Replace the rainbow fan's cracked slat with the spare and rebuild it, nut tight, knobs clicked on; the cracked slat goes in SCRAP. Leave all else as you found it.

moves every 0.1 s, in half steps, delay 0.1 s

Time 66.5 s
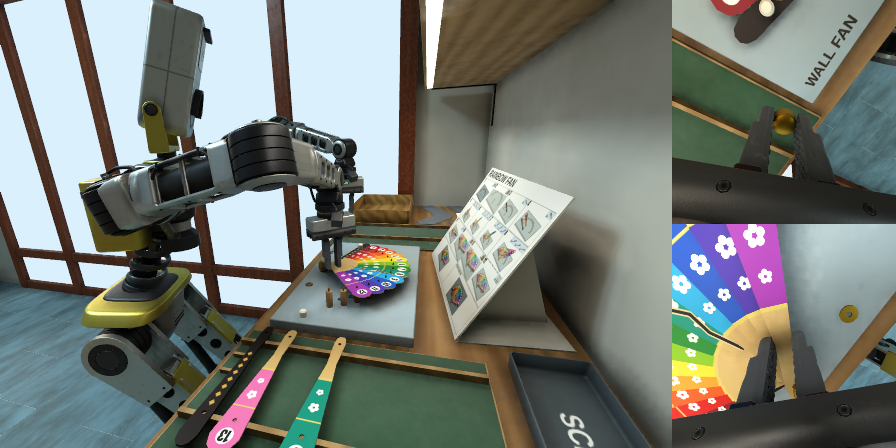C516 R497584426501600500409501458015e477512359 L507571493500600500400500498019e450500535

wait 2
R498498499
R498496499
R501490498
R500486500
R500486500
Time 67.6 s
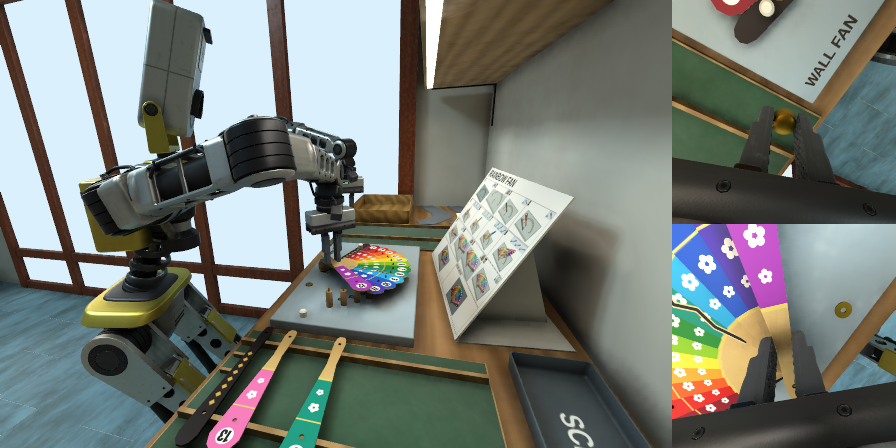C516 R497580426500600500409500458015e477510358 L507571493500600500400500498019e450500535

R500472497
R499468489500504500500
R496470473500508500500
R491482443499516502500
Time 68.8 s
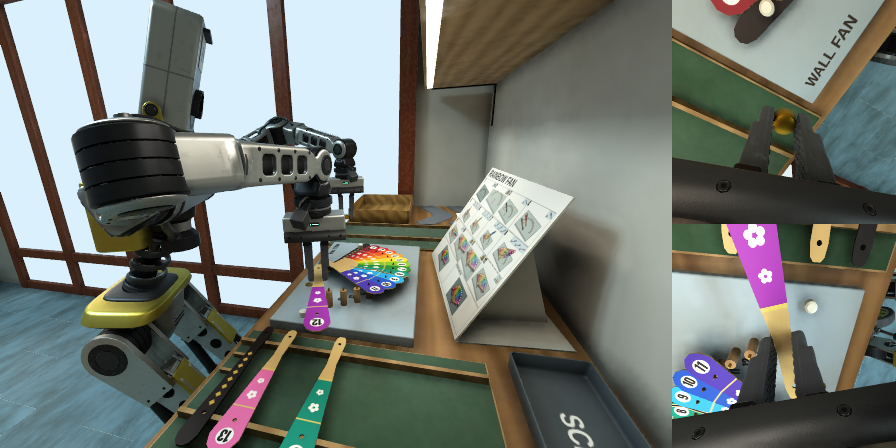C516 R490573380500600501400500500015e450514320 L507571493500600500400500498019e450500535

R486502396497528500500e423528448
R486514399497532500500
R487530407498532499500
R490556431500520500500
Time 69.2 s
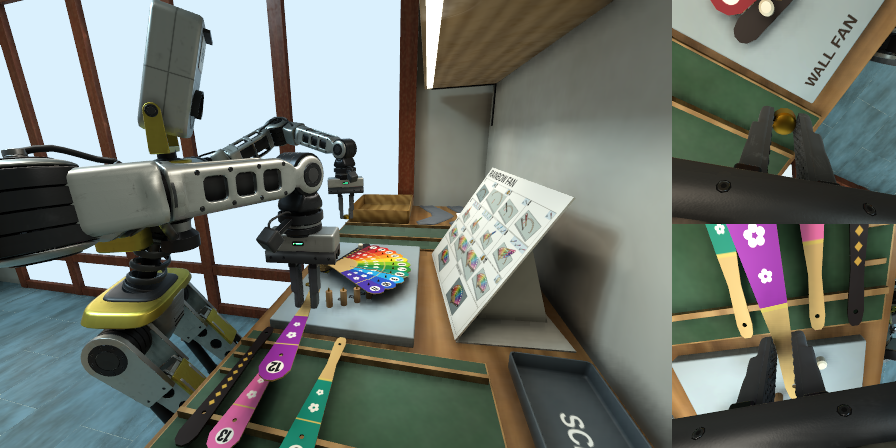C516 R487576359500600500403500523015e434522310 L507571493500600500400500498019e450500535

R494574458
R497568482
R500552494
R500534500
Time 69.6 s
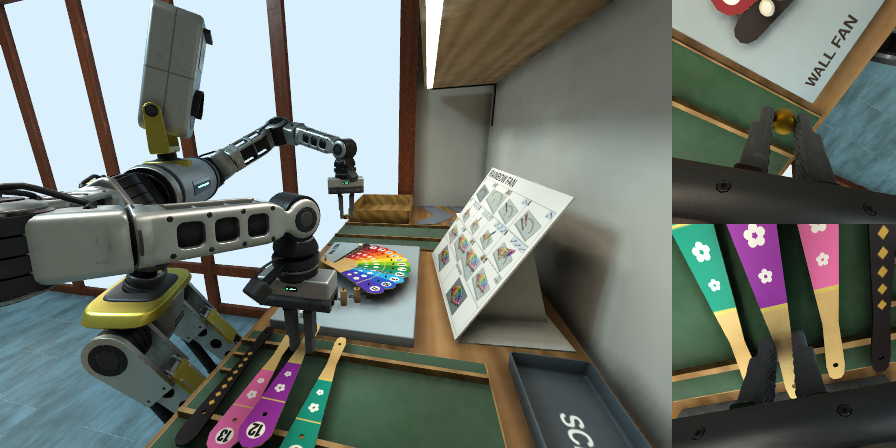C516 R486590353500600500403500525015e430527309 L507571493500600500400500498019e450500535

R502522501
hold
R500502500
hold
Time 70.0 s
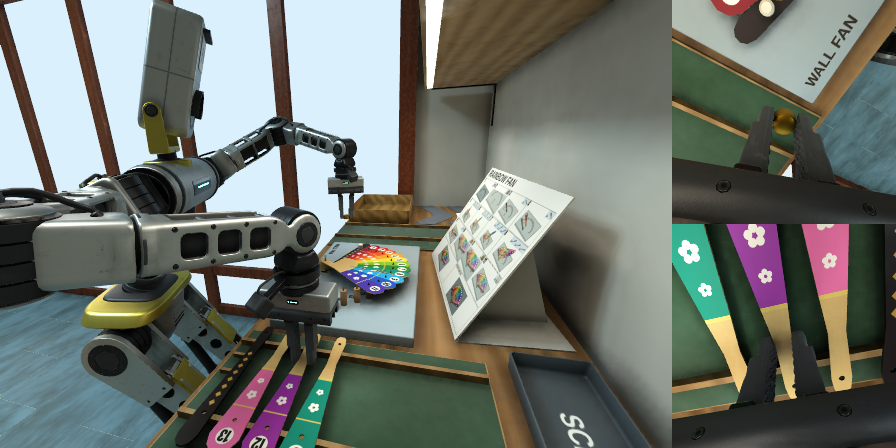C516 R486593354500600500403500525015e431527309 L507571493500600500400500498019e450500535

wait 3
R500500500500500500510
R500500500500500500509
hold
hold
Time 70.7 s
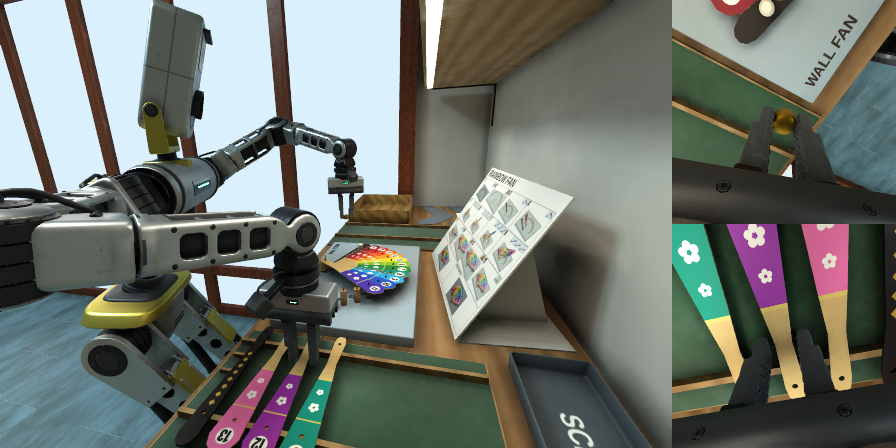C516 R486593354500600500403500525024e431527309 L507571493500600500400500498019e450500535

R500488500
R500466500
R502442510500498500500
R505424525500496500500e516470509
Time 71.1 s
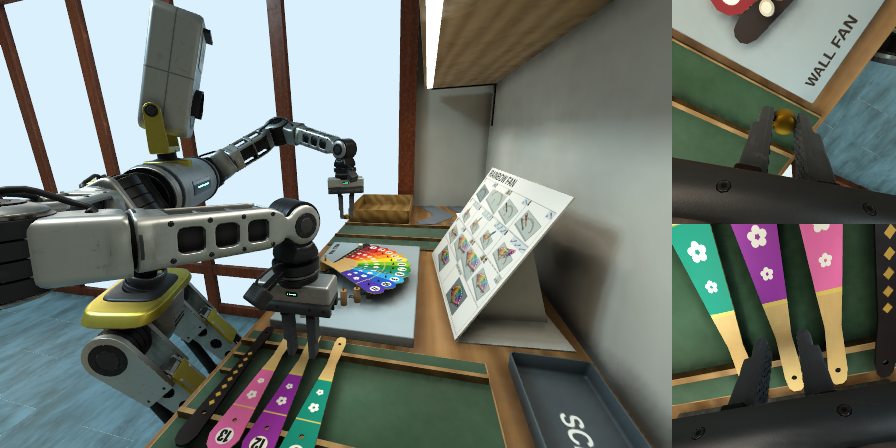C516 R486586354500600500403500525024e431526309 L507571493500600500400500498019e450500535

R510430550500486500500e537458518
R513456577499472502500e559454529
R516482595499464502500e577460542
R517494606500462500500e584464553
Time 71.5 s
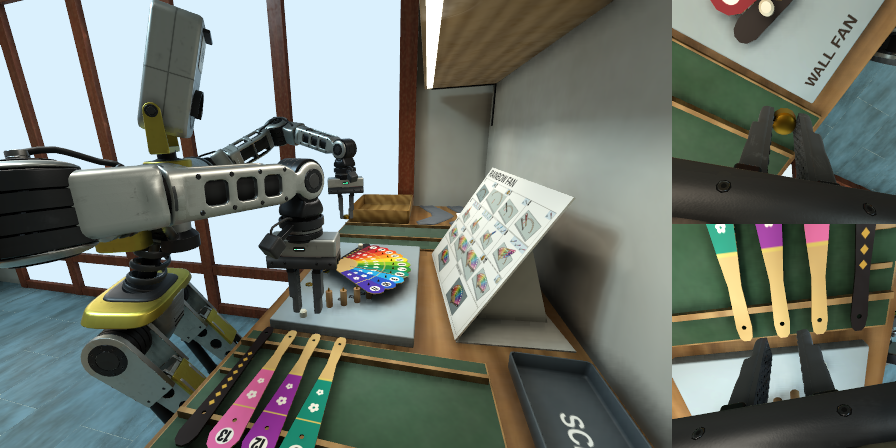C516 R489575369500600499400500508024e442517315 L507571493500600500400500498019e450500535

R518498612501462498500e585464564
R519500613502462501500e583468573
R519502613502462501500e579474580
R519502613501462498500e572482585
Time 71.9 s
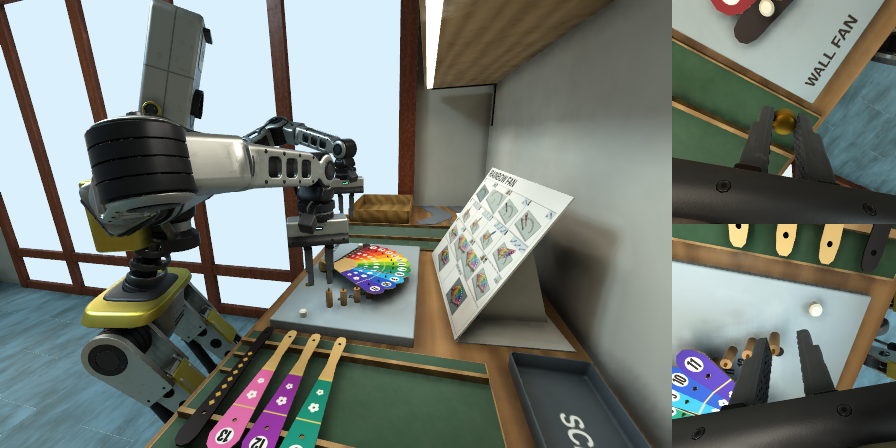C516 R493575393499600499402499480024e460510330 L507571493500600500400500498019e450500535

R519500613501462498500e566486590
R521500612502462501500e559492594
R520502606503462500500
R516504595501466498500
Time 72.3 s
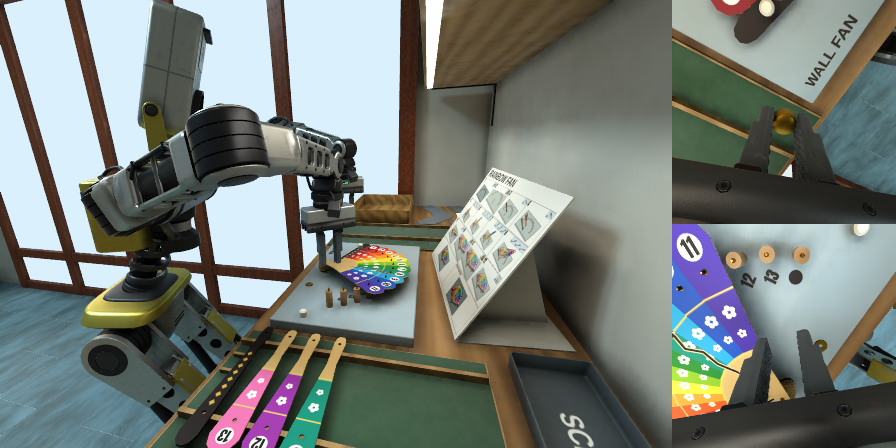C516 R497576417499600500412499453024e473508350 L507571493500600500400500498019e450500535

R513510571501476498500
R508522541500486500500
R503522515
R500512503
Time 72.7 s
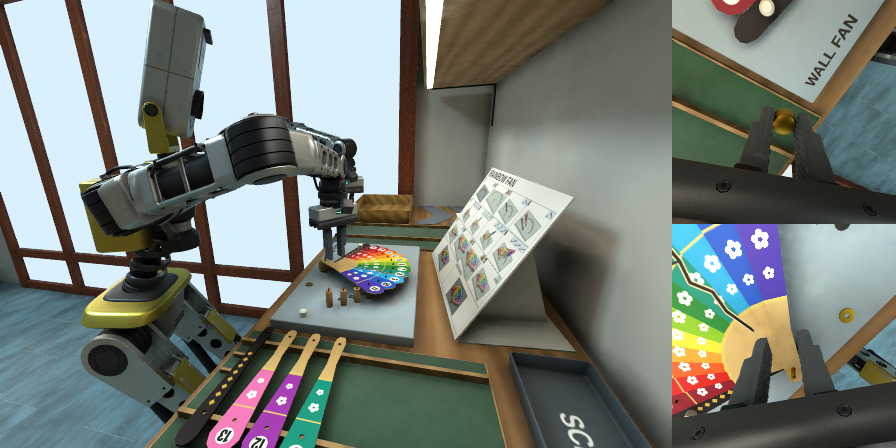C516 R499579427499600499418499442024e477511360 L507571493500600500400500498019e450500535

hold
hold
hold
R500516500
R500528500
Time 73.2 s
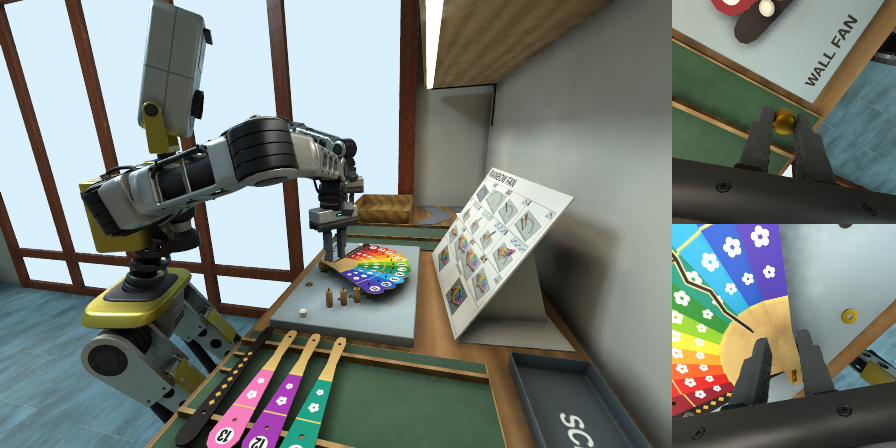C516 R499580427500600500418500443024e477511360 L507571493500600500400500498019e450500535

R500528500
R500518500
R498510499
R500506500
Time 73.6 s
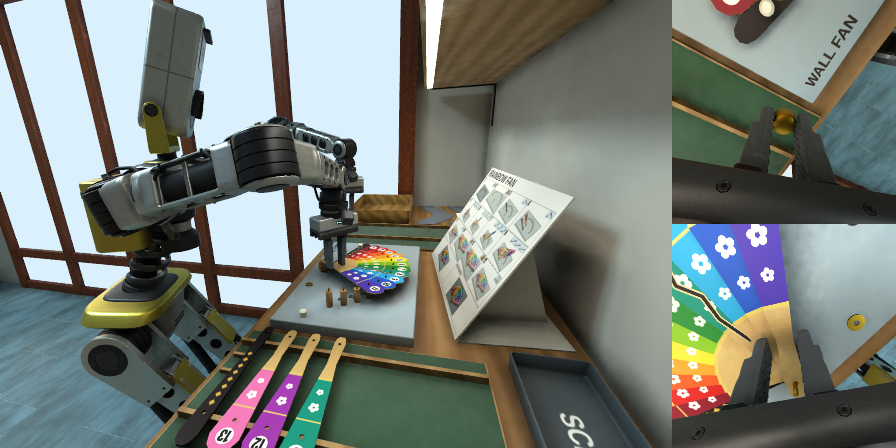C516 R499585427500600499418499443024e478513360 L507571493500600500400500498019e450500535

R500502500
R500502500500500500476
hold
hold
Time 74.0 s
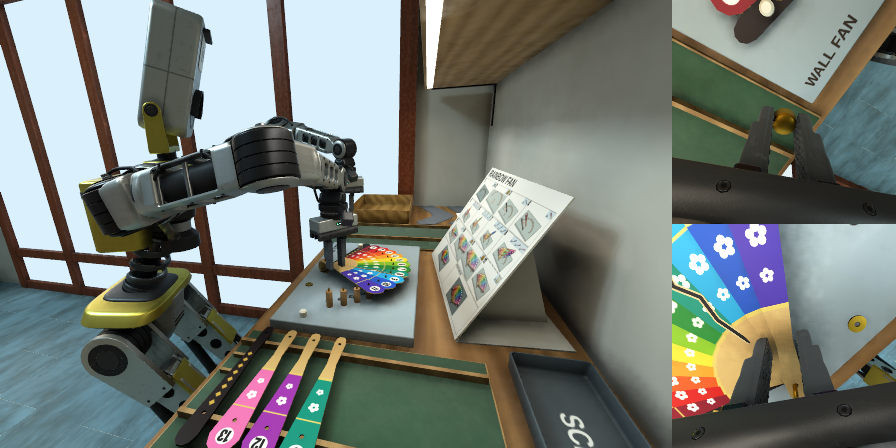C516 R499585427500600500418500443015e478513360 L507571493500600500400500498019e450500535

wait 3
R500500497
R500496497
R498490499
R500484500
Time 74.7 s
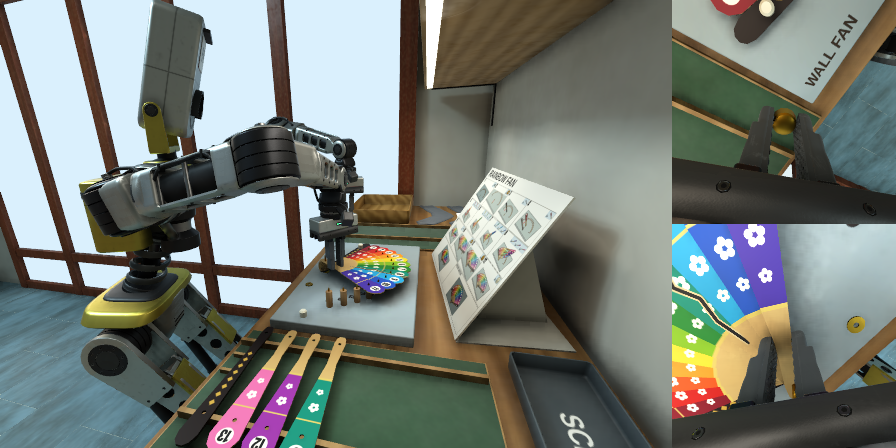C516 R499584427500600500418500443015e478513360 L507571493500600500400500498019e450500535

R500484500
R500484500
R500484500
R500484500
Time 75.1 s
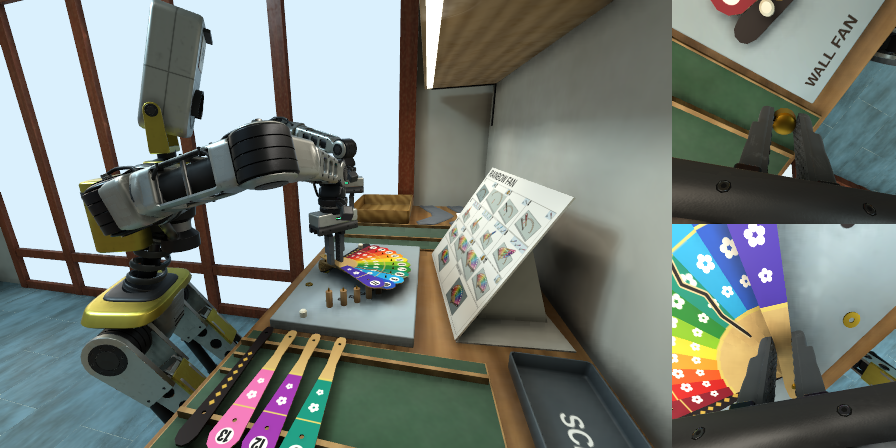C516 R499581427500600499418499443015e477512360 L507571493500600500400500498019e450500535

R500480500
R501472498
R502468486500504500500
R503470469500510500500e485480474
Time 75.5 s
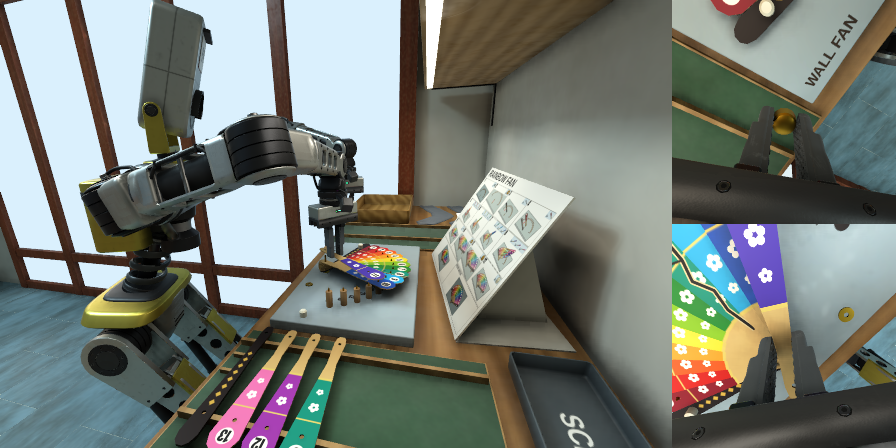C516 R499575426500600500417500444015e476509358 L507571493500600500400500498019e450500535

R509482437500520500500
R514494407500530500500
R514500391500534500500
R515500387500536500500
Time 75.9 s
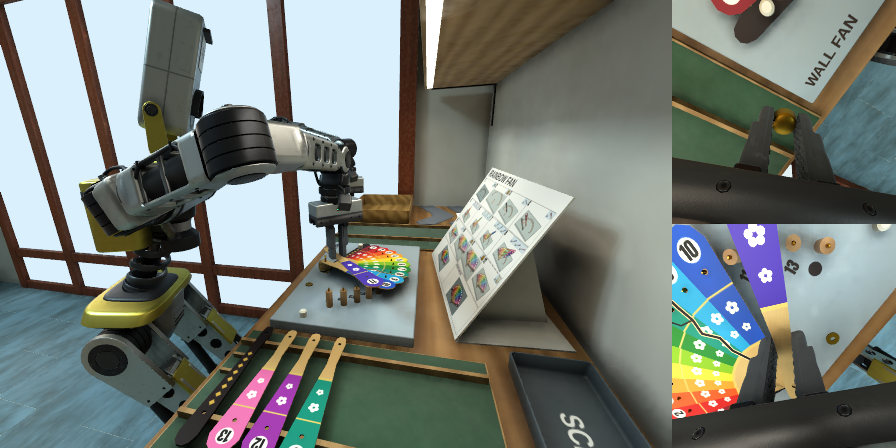C516 R501573408500600500408500460015e470509344 L507571493500600500400500498019e450500535

R516500385499536502500e450508423
R514500384499536502500e446506431
R514500384497536500500
R516500385498536499500
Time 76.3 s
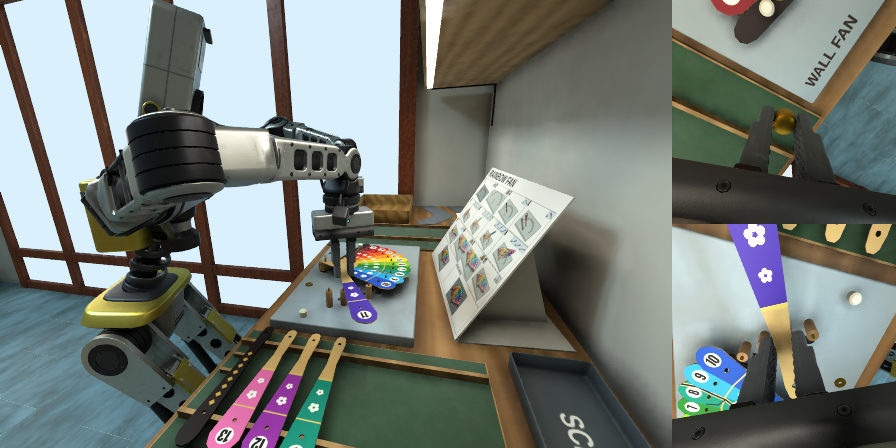C516 R504573383500600500401500486015e458511328 L507571493500600500400500498019e450500535

R516500385498536499500
R515502387500536500500
R514510391500538500500
R513524401499536502500
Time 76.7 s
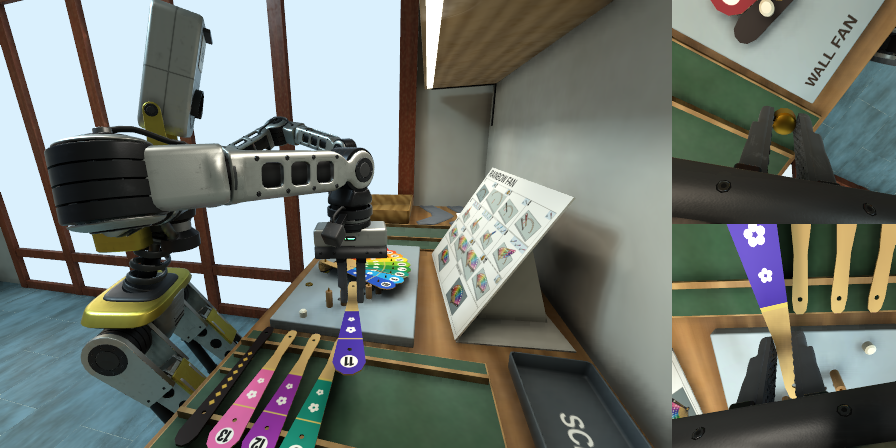C516 R508574359500600501401500514015e448516318 L507571493500600500400500498019e450500535

R511550425497524500500e482518484
R507574451498512499500e488516490
R502574476e495522493
R499558492e501516498
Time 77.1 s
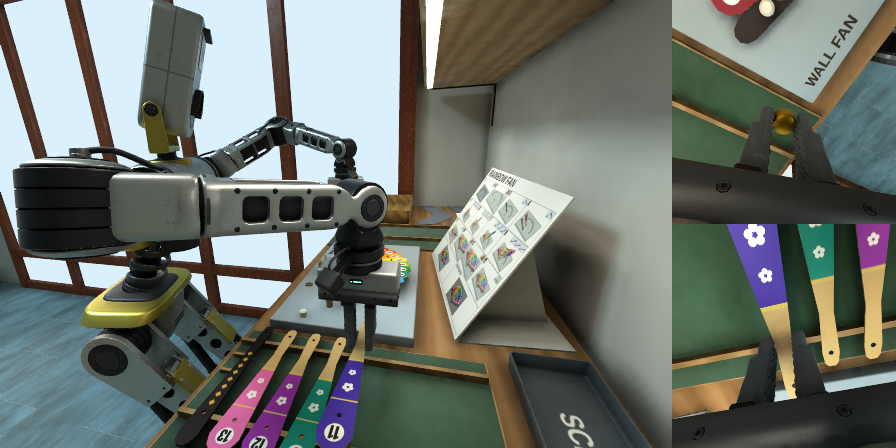C516 R509587348500600500403500526015e445521316 L507571493500600500400500498019e450500535

R500536500e504508501
R502522501
hold
hold
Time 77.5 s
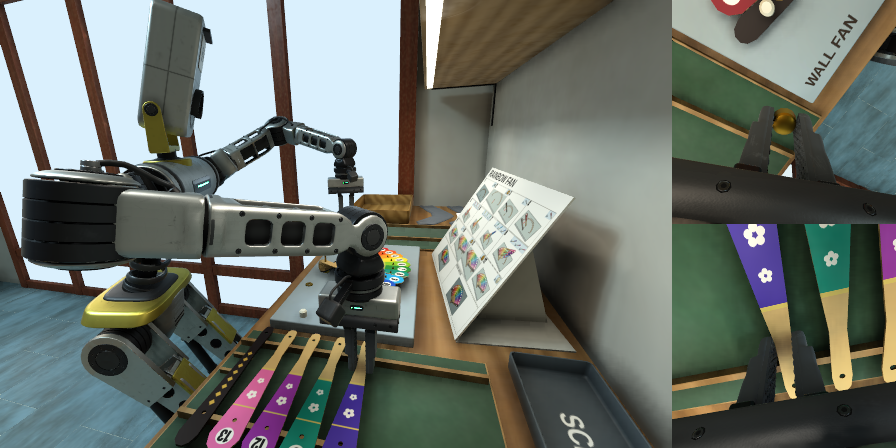C516 R509592347500600500403500525015e446522316 L507571493500600500400500498019e450500535

hold
hold
hold
R499500502
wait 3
R500500500500500500510
R500500500500500500509
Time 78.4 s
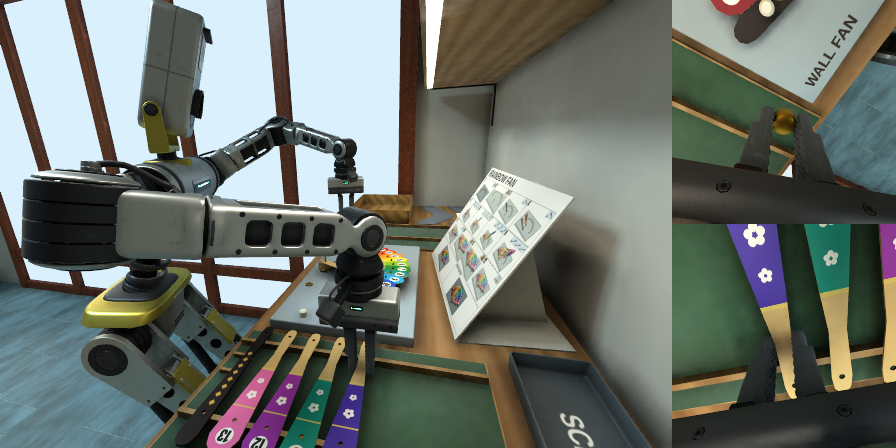C516 R509592348500600500403500525017e446522316 L507571493500600500400500498019e450500535

hold
hold
R500488500
R500466500
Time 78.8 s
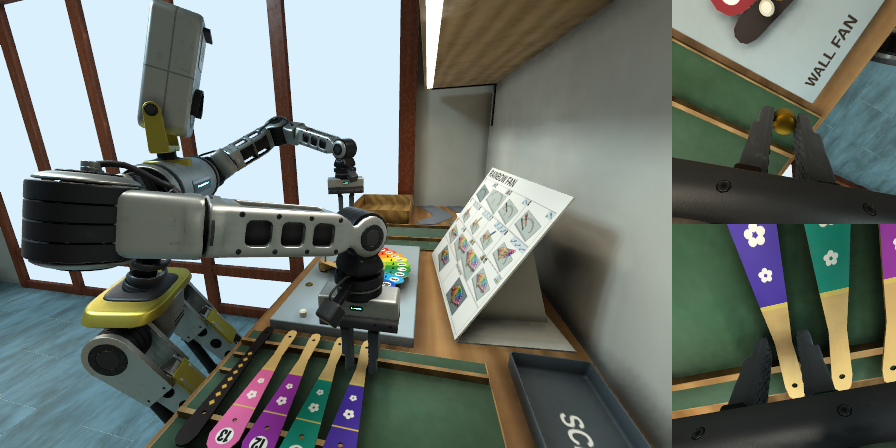C516 R509592348500600500403500525024e446522316 L507571493500600500400500498019e450500535

R499442510500498500500
R496424526500494500500
R494432547500486500500
R493456570500474500500
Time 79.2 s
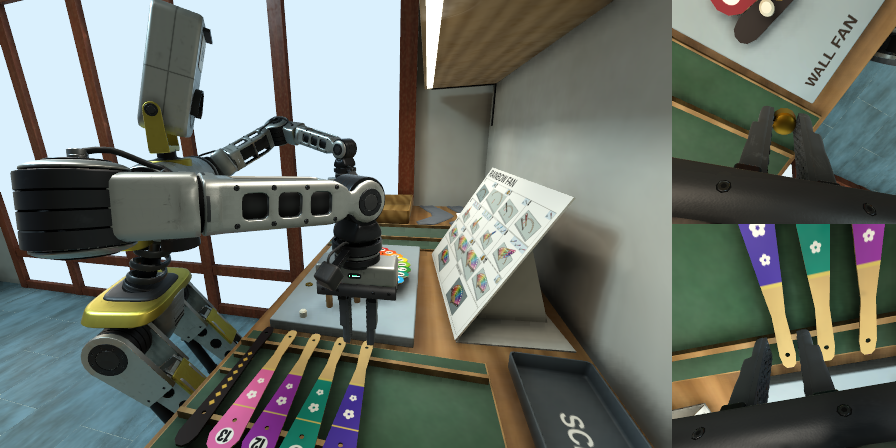C516 R508578353500600500402500520024e446518317 L507571493500600500400500498019e450500535

R490480589499464502500
R488494600499460502500e543476536
R489500606502460501500e546476542
R489500606502460501500e548482546
